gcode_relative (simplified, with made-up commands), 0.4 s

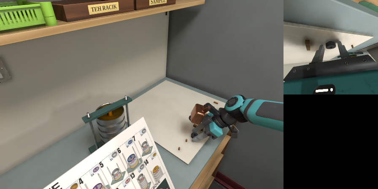R 569 -58 827, 44 43 -79, -70 72 0, 44. Base. Camera 252 413 1407, 71 -43 -56, -54 -84 -3

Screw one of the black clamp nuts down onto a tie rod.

G91 G1 X0.2 Y1.0 Z-0.2 A0.0 B0.0 C0.0 S0.0
